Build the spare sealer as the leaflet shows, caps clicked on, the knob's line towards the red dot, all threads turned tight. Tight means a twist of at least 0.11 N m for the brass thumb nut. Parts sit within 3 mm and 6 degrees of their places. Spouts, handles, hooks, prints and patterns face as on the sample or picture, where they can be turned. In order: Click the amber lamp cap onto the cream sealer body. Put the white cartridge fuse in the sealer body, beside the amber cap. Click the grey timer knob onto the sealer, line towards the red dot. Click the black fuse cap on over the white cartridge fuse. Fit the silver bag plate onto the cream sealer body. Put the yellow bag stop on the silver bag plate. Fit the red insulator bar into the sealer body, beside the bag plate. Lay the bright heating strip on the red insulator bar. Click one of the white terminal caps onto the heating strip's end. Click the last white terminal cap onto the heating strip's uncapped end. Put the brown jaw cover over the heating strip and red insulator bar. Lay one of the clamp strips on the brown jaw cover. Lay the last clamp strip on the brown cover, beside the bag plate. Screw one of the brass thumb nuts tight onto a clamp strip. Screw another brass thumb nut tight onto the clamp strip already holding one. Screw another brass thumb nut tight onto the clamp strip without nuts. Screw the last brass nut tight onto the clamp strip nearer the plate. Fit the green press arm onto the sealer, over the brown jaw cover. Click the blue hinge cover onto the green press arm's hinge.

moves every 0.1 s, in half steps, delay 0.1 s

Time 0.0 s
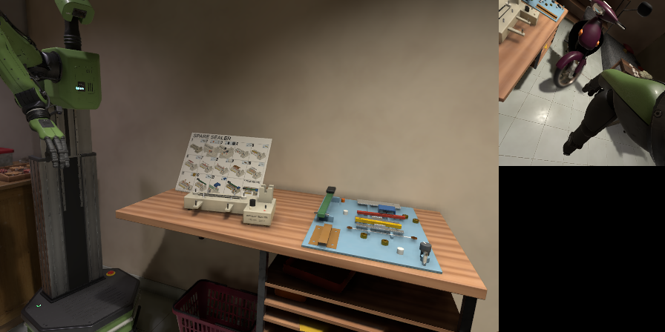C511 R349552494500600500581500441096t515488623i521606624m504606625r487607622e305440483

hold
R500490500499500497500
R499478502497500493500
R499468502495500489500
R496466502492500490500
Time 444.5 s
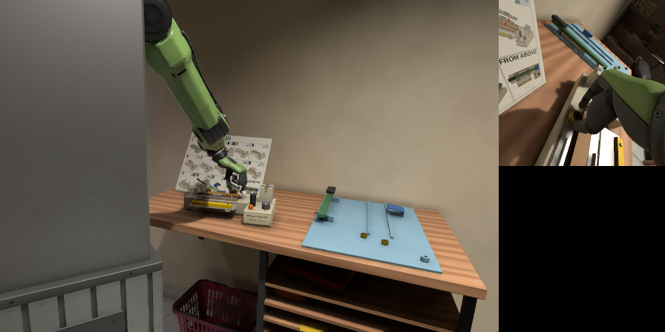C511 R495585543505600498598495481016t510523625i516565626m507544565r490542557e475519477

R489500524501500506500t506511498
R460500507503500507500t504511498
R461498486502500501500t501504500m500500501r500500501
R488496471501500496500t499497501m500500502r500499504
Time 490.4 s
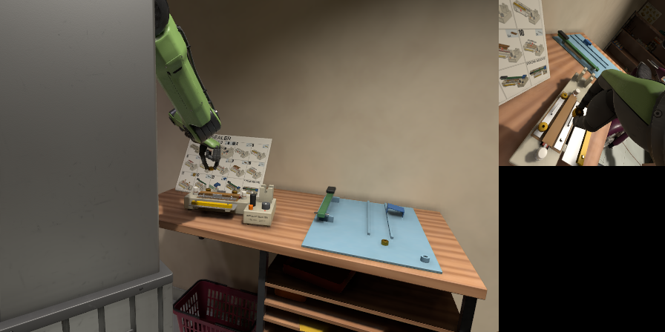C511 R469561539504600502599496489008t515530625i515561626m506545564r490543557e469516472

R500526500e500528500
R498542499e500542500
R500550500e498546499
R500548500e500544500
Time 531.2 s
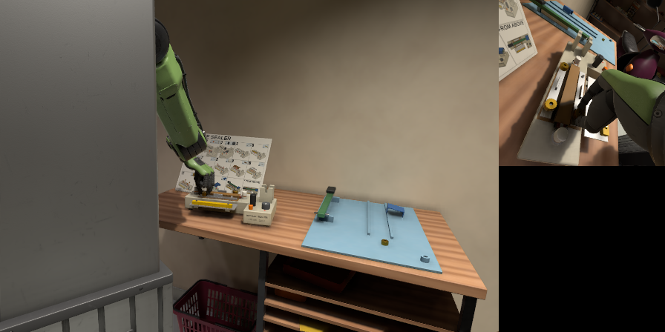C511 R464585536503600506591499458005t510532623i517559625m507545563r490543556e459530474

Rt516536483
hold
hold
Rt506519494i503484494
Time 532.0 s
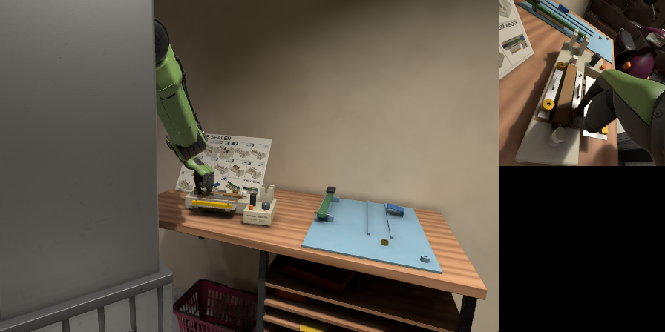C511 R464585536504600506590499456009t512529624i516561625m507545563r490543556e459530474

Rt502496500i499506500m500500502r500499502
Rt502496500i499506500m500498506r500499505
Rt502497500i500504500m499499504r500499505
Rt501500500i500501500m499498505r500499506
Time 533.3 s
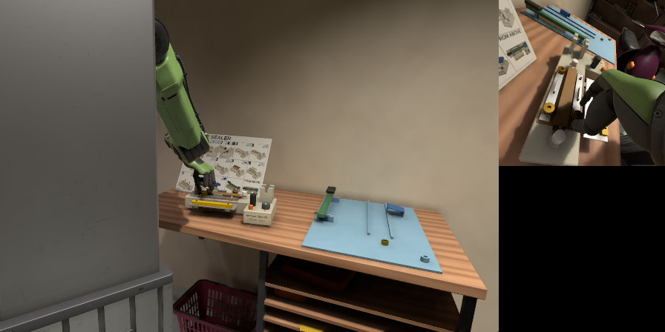C511 R464582536505599513591501459018t515524624i515570625m506543574r490541566e463531471

R523468534498452496500
R532478545489450495500
R537482553484450495500
R540484552484450492500
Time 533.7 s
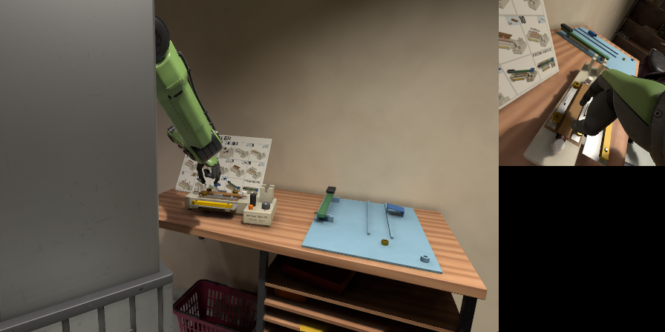C511 R469576542502599516599499490018t515524624i515571625m506543574r490541566e471530469

R539482550484450492500
R539484547485452490500
R535484545488456490500
R530486539489462491500
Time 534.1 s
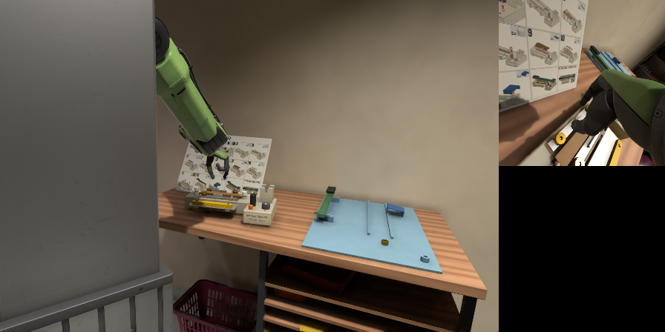C511 R477572553505600505597494525018t515524624i515571625m506543574r490541566e474525473

R522488529491470492500
R514492519494480494500
R504496508498490496500
hold
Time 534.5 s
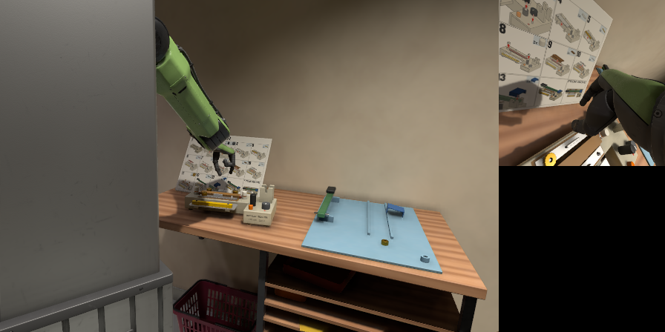C511 R482570559510600499588491547018t515524624i515571625m506543574r490541566e475522475

hold
R500500500
B501500498
B504500492
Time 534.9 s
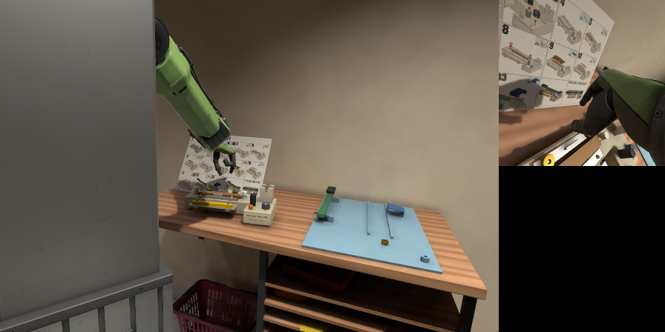C511 R482570559510599499587491548018t515524624i515571625m506543574r490541566e476522475

B508500484
B513500474
R502502501 B517499466
B522499457
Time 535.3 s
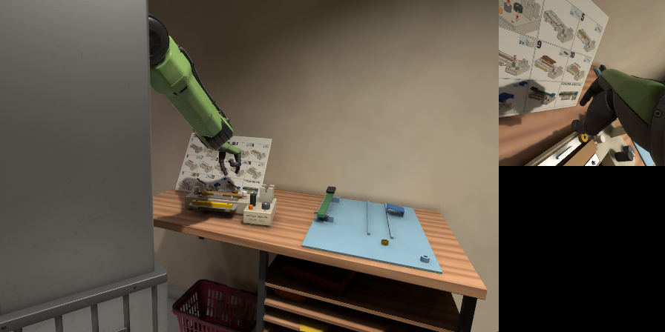C511 R490570559510599499590491543018t515524624i515571625m506543574r490541566e478522475

B525499450
B529499444
R500500500 B532498436
B535498430
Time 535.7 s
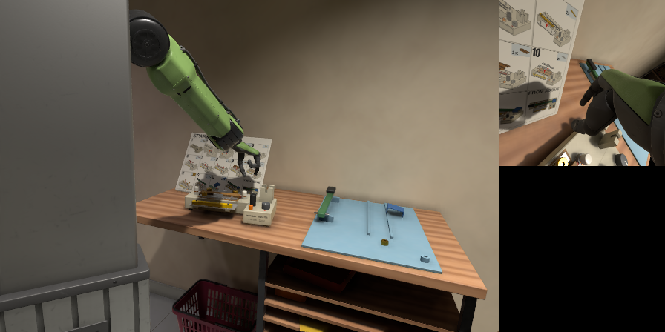C511 R510570556510599497595491529018t515524624i515571625m506543574r490541566e486522475

B537497425
B540497423
B542497419
R500500500 B543497417
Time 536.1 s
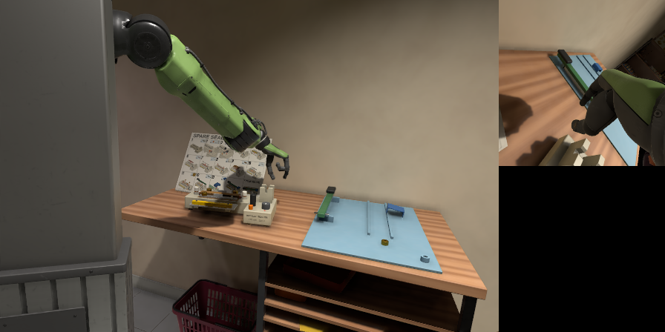C511 R539570545510599495599491508018t515524624i515571625m506543574r490541566e497522472

B543496414
B543496414
B543496415
B543496417
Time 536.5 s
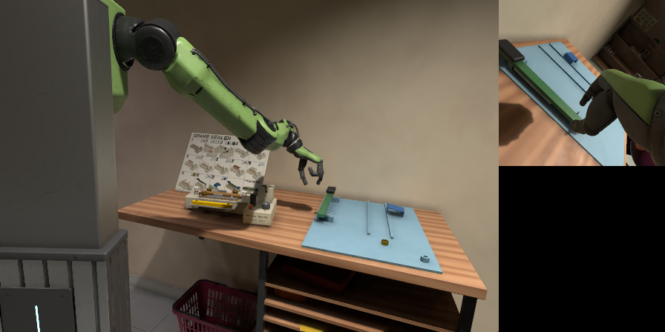C511 R568570526508599493598491483018t515524624i515571625m506543574r490541566e509522466

B542496419
B540497422
B538497426
B536497430
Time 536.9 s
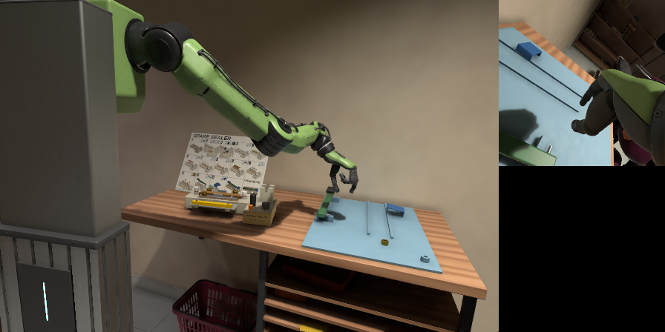C511 R591570503506599491591491460018t515524624i515571625m506543574r490541566e519522457

B533497435
B530498443
B526498451
R499498502 B522498458
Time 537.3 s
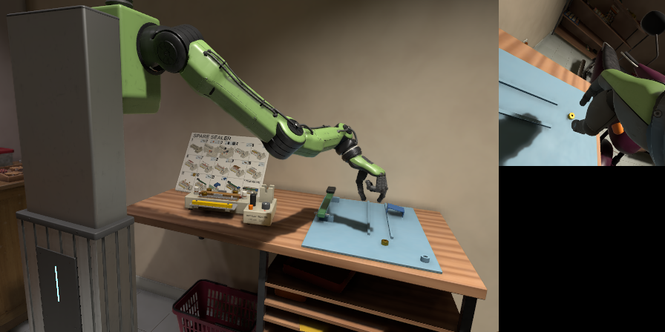C511 R604570481504599490583491444018t515524624i515571625m506543574r490541566e526522449

B518499464
B514499472
B510499480
R497498501 B505499488
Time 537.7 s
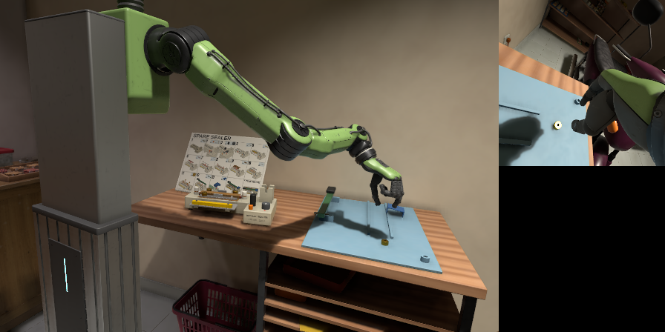C511 R610570469503599490577491437018t515524624i515571625m506543574r490541566e529522445

R496498502
R497498501
hold
hold
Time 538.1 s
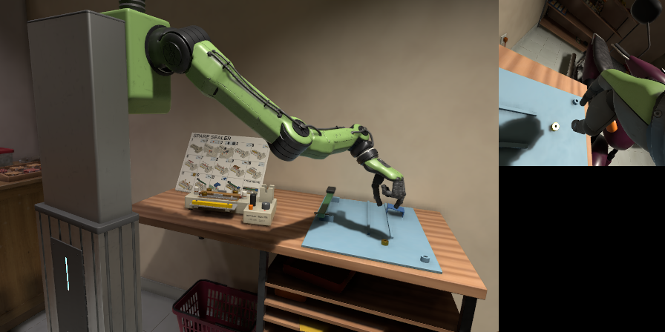C511 R610570468503599490576491436018t515524624i515571625m506543574r490541566e529522444

R502500501500500500500
hold
hold
hold
R500516500502498501500 B500500500
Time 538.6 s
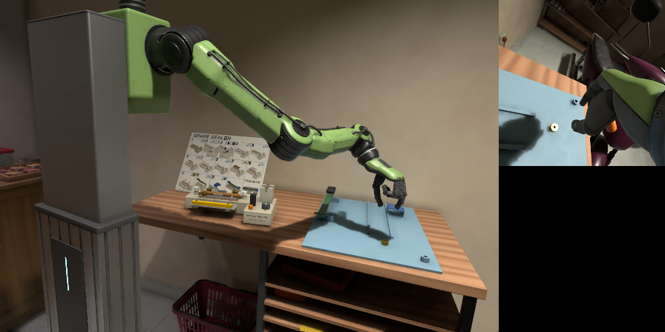C511 R610570468503599490576491436018t515524624i515571625m506543574r490541566e529522443

R503534499502496501500
R504548498503494502500
R504554498503494502500
R503556499506494502500
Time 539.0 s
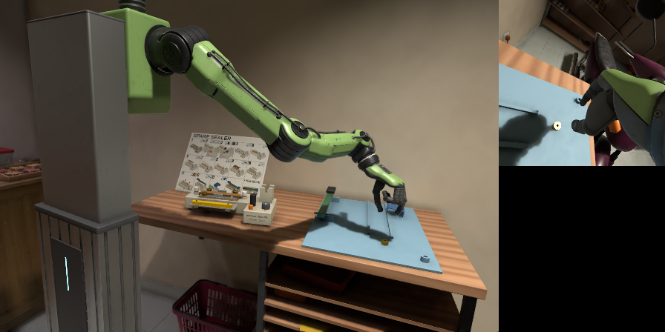C511 R610576467503600491578493438018t515524624i515571625m506543574r490541566e528523444

R503556499506492502500
R503556499506492502500
R501556498506494502500
R499550497506494502500
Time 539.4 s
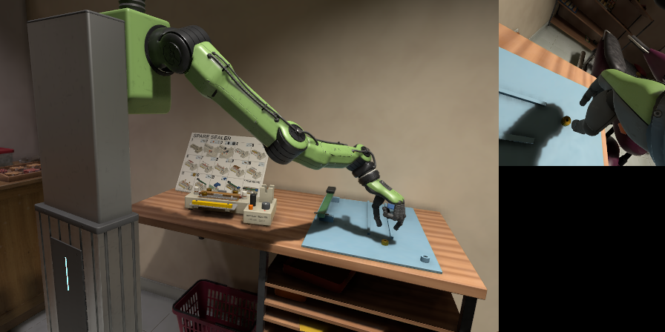C511 R611588467501600495581496441018t515524624i515571625m506543574r490541566e527525447

R499544497504496501500
R498532499504498501500
R500522500504500501500
R500512500
